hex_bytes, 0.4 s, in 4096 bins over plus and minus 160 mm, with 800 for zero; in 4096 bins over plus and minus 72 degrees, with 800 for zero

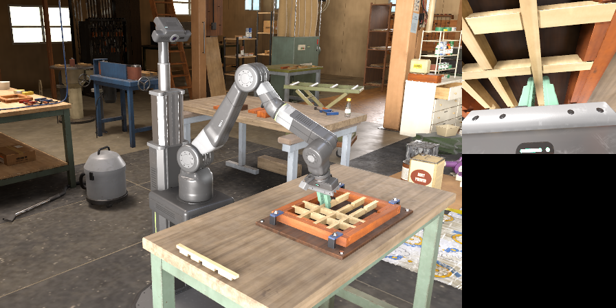R 345 630 1510, 24 94 25, -71 0 70, 13. Base. Camera 670, 0 28 96, 100 -1 0

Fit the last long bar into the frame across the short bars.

7FA7FE7E78017FA800B5F800800800
